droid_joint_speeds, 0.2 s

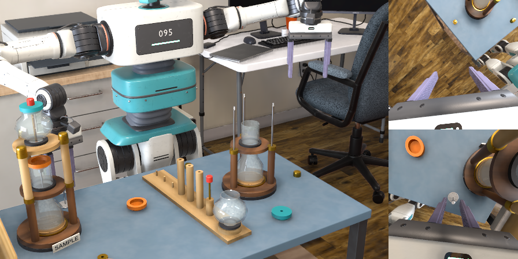R joints 113 87 -124 114 -94 79 15, 358 -436 62, 1 0 -100, 20 -98 0, 41. L joints 118 71 -98 105 -76 106 2, 400 381 258, 0 0 -100, -55 -83 0, 100. Torso joints 392. Base. Camera 1709 -756 779, -81 44 -39, 49 87 -2

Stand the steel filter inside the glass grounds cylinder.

[-0.02, -0.01, -0.01, -0.01, -0.01, -0.03, 0.00, 0.99, 0.00, 0.00, 0.00, 0.00, 0.00, 0.00, 0.00, 0.22, 0.000, 0.000, 0.000, 0.00]
